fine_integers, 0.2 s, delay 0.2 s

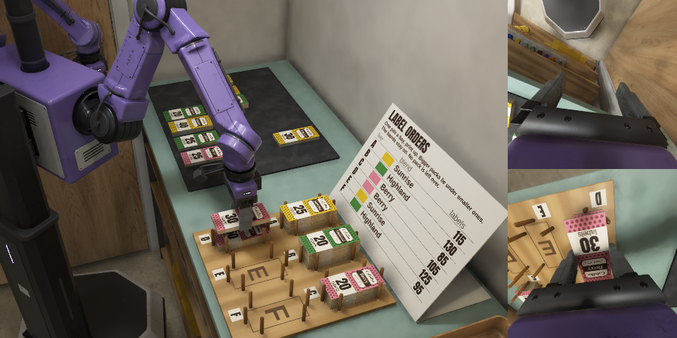R 118 -576 946, 0 0 -100, 57 82 0, 57. L 310 130 934, 0 0 -100, 26 97 0, 94. Base. Camera -640 -1158 1831, 64 46 -62, 58 -81 0
11750,-57613,94623,9384,29977,8,5687,31009,13025,93446,-4050,-31128,11,9400,0,0,0

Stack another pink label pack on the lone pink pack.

11889,-57450,94003,9394,29975,26,4692,30999,13032,93456,-4051,-31131,11,9400,-1,4,-2
